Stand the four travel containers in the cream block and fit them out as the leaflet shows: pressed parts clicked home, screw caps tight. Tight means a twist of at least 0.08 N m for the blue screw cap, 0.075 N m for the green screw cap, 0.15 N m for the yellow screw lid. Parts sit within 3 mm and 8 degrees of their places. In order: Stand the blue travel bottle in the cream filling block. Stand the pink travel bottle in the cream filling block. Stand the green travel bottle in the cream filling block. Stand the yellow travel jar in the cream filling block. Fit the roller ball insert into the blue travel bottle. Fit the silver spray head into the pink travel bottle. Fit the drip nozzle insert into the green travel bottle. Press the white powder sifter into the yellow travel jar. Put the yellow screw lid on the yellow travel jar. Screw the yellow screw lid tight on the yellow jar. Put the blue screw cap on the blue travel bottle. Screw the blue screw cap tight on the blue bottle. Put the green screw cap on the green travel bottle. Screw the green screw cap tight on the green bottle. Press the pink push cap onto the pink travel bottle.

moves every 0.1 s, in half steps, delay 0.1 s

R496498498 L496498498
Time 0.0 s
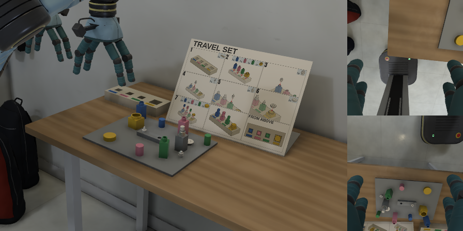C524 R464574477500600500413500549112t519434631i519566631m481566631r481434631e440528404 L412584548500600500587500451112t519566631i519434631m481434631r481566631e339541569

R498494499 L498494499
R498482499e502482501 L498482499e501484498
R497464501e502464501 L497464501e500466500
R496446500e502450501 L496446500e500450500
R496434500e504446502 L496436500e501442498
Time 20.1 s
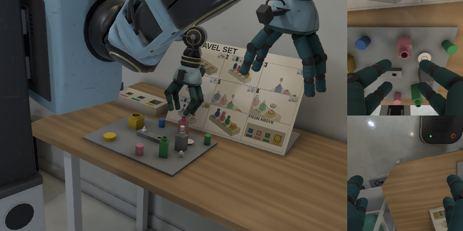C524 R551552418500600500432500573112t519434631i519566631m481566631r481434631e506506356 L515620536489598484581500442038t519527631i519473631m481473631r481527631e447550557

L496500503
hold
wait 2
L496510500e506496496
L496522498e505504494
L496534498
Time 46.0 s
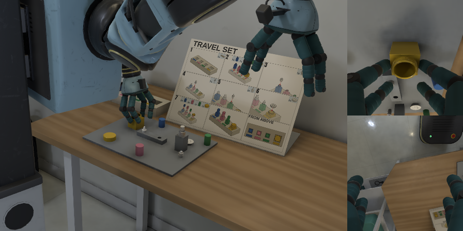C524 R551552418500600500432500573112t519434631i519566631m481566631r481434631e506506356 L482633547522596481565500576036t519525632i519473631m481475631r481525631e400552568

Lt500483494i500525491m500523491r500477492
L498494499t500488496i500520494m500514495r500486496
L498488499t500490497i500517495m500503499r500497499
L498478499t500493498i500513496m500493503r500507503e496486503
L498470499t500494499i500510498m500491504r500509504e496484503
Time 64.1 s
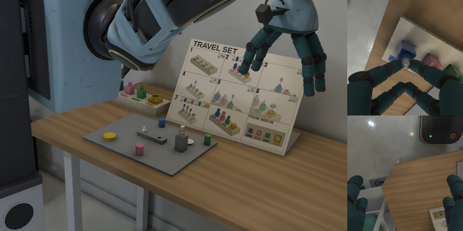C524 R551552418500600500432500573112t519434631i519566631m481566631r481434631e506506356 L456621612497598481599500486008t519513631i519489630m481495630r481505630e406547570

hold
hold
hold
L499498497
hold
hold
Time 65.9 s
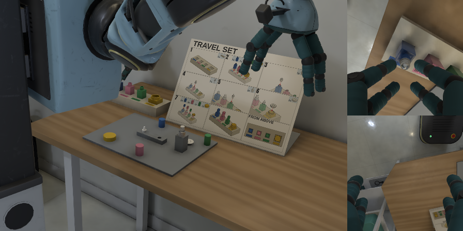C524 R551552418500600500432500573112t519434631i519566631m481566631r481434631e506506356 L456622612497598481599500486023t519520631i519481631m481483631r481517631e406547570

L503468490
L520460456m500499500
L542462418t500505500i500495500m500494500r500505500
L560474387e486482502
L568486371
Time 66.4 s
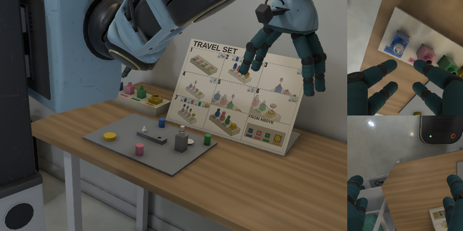C524 R551552418500600500432500573112t519434631i519566631m481566631r481434631e506506356 L461616603497598481599500486025t519521631i519480631m481479631r481521631e402544570

L572496364
L573500362
L573500362
L571500361
L571500361
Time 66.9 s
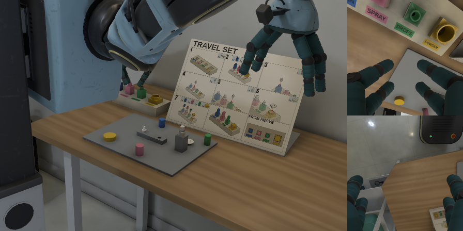C524 R551552418500600500432500573112t519434631i519566631m481566631r481434631e506506357 L477615575497598482599501486031t519524631i519476631m481476631r481524631e407544570

L571500361e568506494
L572500364e581504490
L572500364
L572500364
L570498363
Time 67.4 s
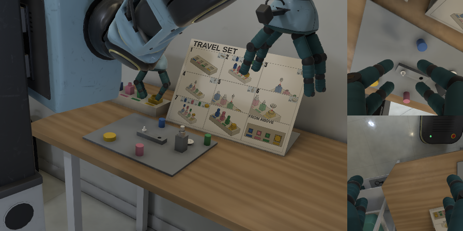C524 R551552418500600500432500573112t519434631i519566631m481566631r481434631e506506356 L494616546497598481599501486032t519524631i519476631m481476631r481524631e424545568

L570498363
L570498367
L564500380
L553500397
L538500425
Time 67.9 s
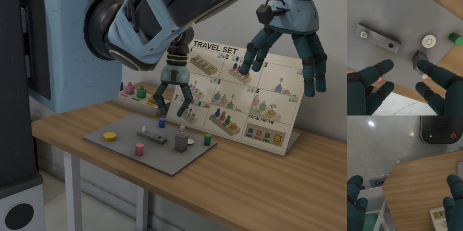C524 R551552418500600500432500573112t519434631i519566631m481566631r481434631e506506356 L510616518496598481599501485032t519524631i519476631m481476631r481524631e445548559

L523498451
L511498474
hold
hold
hold
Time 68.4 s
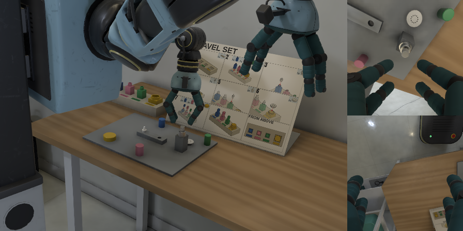C524 R551552418500600500432500573112t519434631i519566631m481566631r481434631e506506356 L515616510497598481599500486032t519524631i519476631m481476631r481524631e450548555

hold
hold
L496500503
hold
hold
L497500501
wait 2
L497510501
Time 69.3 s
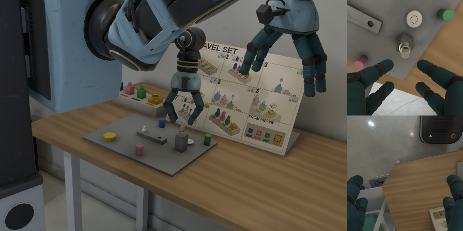C524 R551552418500600500432500573112t519434631i519566631m481566631r481434631e506506356 L515616510497598481599500486032t519524631i519476631m481476631r481524631e449548556

L497522501
L497534501
L497538501
L497538501
L497534501
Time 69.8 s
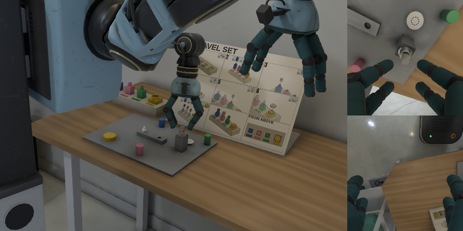C524 R551552418500600500432500573112t519434631i519566631m481566631r481434631e506506356 L515622510497598481599500486032t519524631i519476631m481476631r481524631e450552555

L497528501
L497520501
L498512499
hold
hold
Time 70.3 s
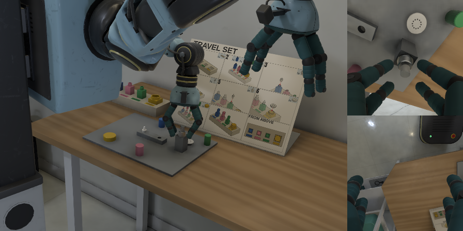C524 R551552418500600500432500573112t519434631i519566631m481566631r481434631e506506356 L515627510497598481599500486032t519524631i519476631m481476631r481524631e450554554

Lt500495500i500504500m500505500r500495500
hold
Lt500495500i500504500m500505500
Lt500495500i500504500m500505500r500496500
Lt500495500i500504500m500505500r500496500
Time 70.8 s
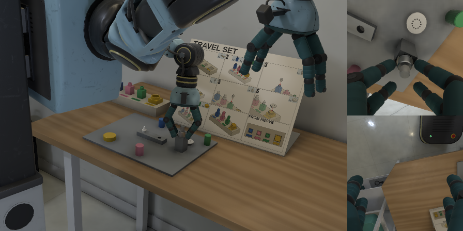C524 R551552418500600500432500573112t519434631i519566631m481566631r481434631e506506356 L515627510497598481599500486023t519519631i519480631m481480631r481519631e450554554

Lt500495500i500504500m500505500r500496500
Lt500495500i500504500m500505500r500496500
Lt500500499i500499500m500505500r500496500
Lt500500499m500505500r500496500
Lm500505500r500496500
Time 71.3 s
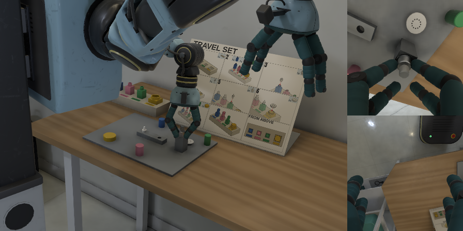C524 R551552418500600500432500573112t519434631i519566631m481566631r481434631e506506356 L515627510497598481599500486017t519515632i519482631m481487631r481515631e450554554

Lm500505500r500496500
Lm500505500r500496500
Lm500505500r500496500
Lt500497499i500506498m500505498r500496498
Lt500491497i500515495m500512493r500488494
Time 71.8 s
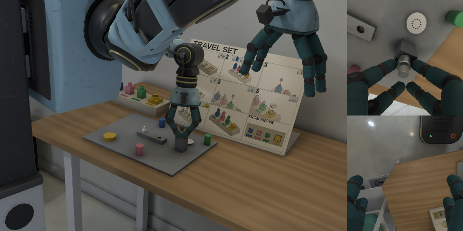C524 R551552418500600500432500573112t519434631i519566631m481566631r481434631e506506356 L515627510497598481599500486019t519516631i519481631m481494631r481509631e450554554

Lt500486494i500521491m500518489r500482490
Lt500489495i500515494m500513492r500487493
L496494500t500488495i500514494m500513492r500486493
L496488500t500486494i500516493m500515491r500484491
L497480501t500485494i500519492m500518490r500482490
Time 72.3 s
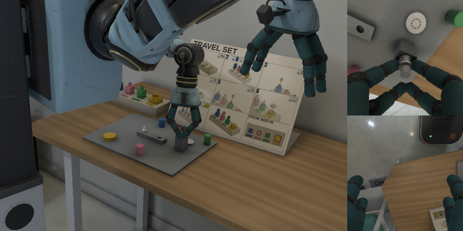C524 R551552418500600500432500573112t519434631i519566631m481566631r481434631e506506356 L515627510497598481599500486014t519515630i519484630m481496629r481507629e450553554

L497476501
L497466501
L497458501t500487495i500521491
L498450499
L498448499
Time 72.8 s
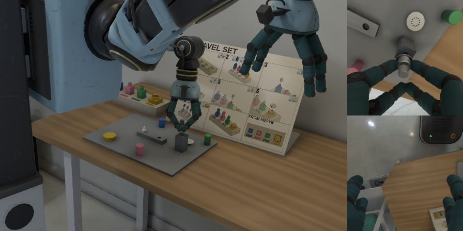C524 R551552418500600500432500573112t519434631i519566631m481566631r481434631e506506356 L514621510497598481599500486014t519513630i519484630m481496629r481507629e449551555

L497456501
L497468501
L497482501
hold
hold
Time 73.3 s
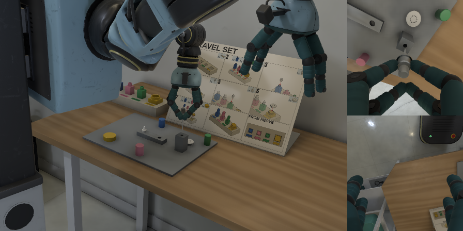C524 R551552418500600500432500573112t519434631i519566631m481566631r481434631e506506356 L515612510497598481599500486014t519513630i519484630m481496629r481507629e449547556

hold
L491498513e492492507
L483496534
L464492569
L451490601
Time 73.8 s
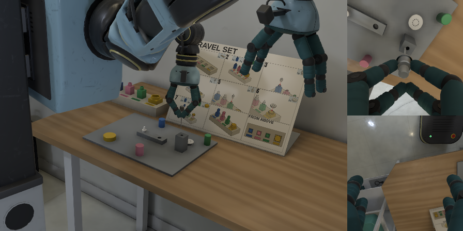C524 R551552418500600500432500573112t519434631i519566631m481566631r481434631e506506356 L513612513497598481599500486014t519513630i519484630m481496629r481507629e448546557

L439490624
L434490633t500486494i500523489m500519488r500481489
L433488636499502502500
L433488636
L432488638
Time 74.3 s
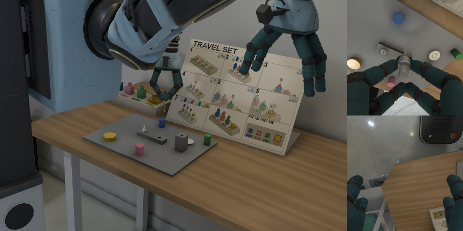C524 R551552418500600500432500573112t519434631i519566631m481566631r481434631e506506356 L500610540497598480599500485013t519513630i519484630m481496629r481507629e429544567

L432488638
L432488638
L434488637
L434488637
L434488637e461486502
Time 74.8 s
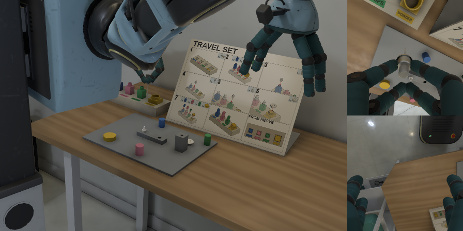C524 R551552418500600500432500573112t519434631i519566631m481566631r481434631e506506356 L485607570497598480599500485013t519513630i519484630m481496629r481507629e412542570

L434490634
L436492629502502501500
L444498613
L455504592
L469512561
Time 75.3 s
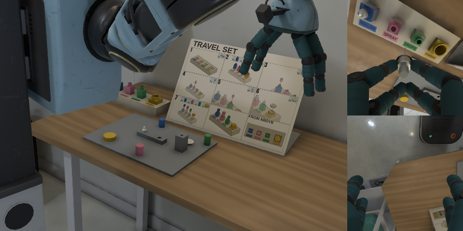C524 R551552418500600500432500573112t519434631i519566631m481566631r481434631e506507356 L471606597497598479599500484013t519513630i519484630m481496629r481507629e407541570

L482516536
L490512515
hold
hold
L498500499
hold
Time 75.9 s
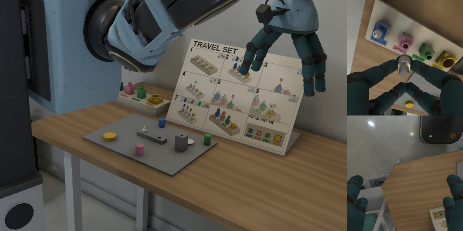C524 R551552418500600500432500573112t519434631i519566631m481566631r481434631e506507356 L468608603496598480599500484013t519513630i519484630m481496629r481507629e408542570

hold
L501504498
L502510496501500498500
L500514496
L499516497
L498522499
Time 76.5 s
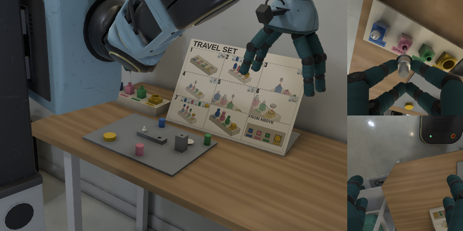C524 R551552418500600500432500573112t519434631i519566631m481566631r481434631e506507357 L468611603497598481599500484013t519513630i519484630m481496629r481507629e408543570

L498528499
L499534497
L501538498
L501536498
L498532499
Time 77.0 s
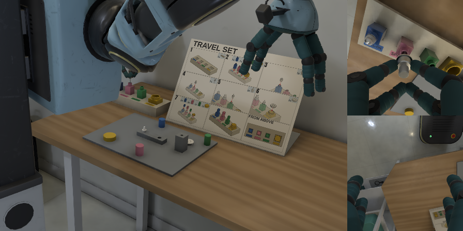C524 R551552418500600500432500573112t519434631i519566631m481566631r481434631e506507356 L468617603497598480599500484013t519513630i519484630m481496629r481507629e409545570

L498526499
L498520499
L499514497
L499512497
L499514497
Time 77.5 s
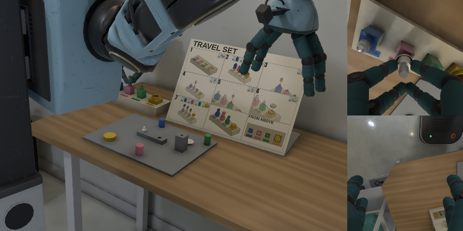C524 R551552418500600500432500573112t519434631i519566631m481566631r481434631e506507356 L468622603497598481599500484013t519513630i519484630m481496629r481507629e411547570

L498514499
L498516499
L498518499
L498520499
L497522501
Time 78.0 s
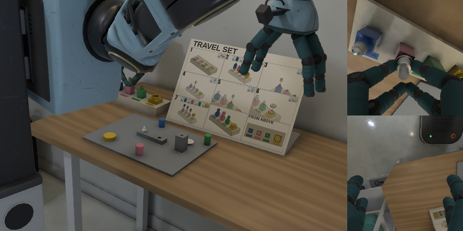C524 R551552418500600500432500573112t519434631i519566631m481566631r481434631e506506357 L468625603497598481599500484013t518513630i519484630m481496629r481507629e412549569

hold
hold
L497510501
L497502501
L497494501
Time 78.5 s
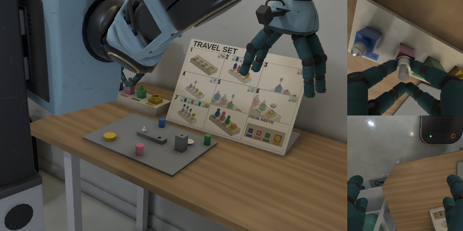C524 R551552417500600500432500573112t519434631i519566631m481566631r481434631e507506357 L468625603497598482599500484013t518513629i519483630m481496629r481507629e412549569

L498488499
L498486499
L496486498t500488496i500520493m500516491r500484492
L497490496t500493498i500512496m500509495r500491496
Lt500495498i500510497m500507497r500493497
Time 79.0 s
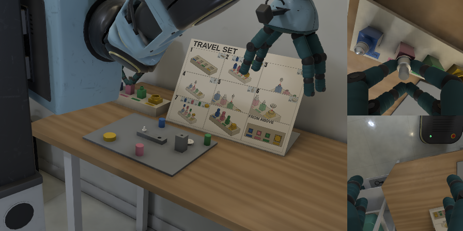C524 R551552418500600500432500573112t519434631i519566631m481566631r481434631e506507356 L468623603497598481599500484014t519513630i519483630m481496629r481507629e411548570

Lt500494498
hold
L498498499
hold
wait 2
L499498497
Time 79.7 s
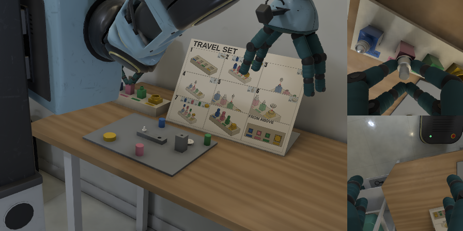C524 R551552418500600500432500573112t519434631i519566631m481566631r481434631e506507356 L468623603497598481599500484015t519514630i519483631m481495630r481507630e411548570

hold
hold
hold
L498506499
L498512499t500495498i500508497m500506497r500494497
Lt500498499i500503499m500502499r500498499
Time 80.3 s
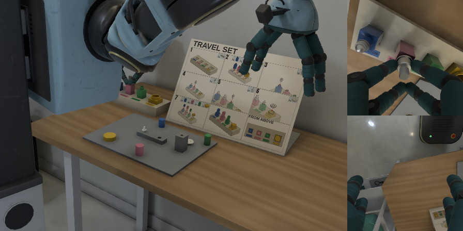C524 R551552418500600500432500573112t519434631i519566631m481566631r481434631e506507356 L468623603497598481599500484015t519514630i519483631m481495630r481507630e411548570

Lt500501500i500499500m500499500r500501500
Lt500503500i500497500m500497500r500503500
Lt500505500i500495500m500495500r500505500
Lt500510500i500490500m500484501r500513501
Lt500507500i500492500r500513501
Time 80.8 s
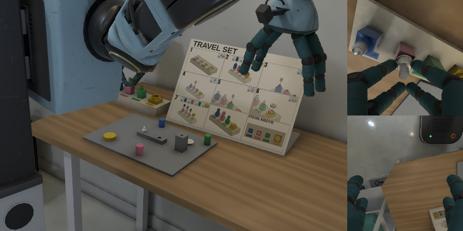C524 R551552418500600500432500573112t519434631i519566631m481566631r481434631e506507356 L468624603497598481599500484023t519518631i519479631m481492630r481511630e411548569

Lt500504500i500498500m500487501
Li500502500
Lr500503500
hold
L498486499
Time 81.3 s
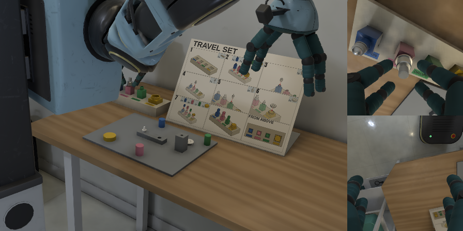C524 R551552418500600500432500573112t519434631i519566631m481566631r481434631e506507356 L468624603497598481599500484032t519524631i519476631m481477631r481523631e411548569

L499470493
L505456469
L510452440t500496500i500504500m500505499r500496500
L518470408e474482502
L522490386i500504500r500496500e481486502
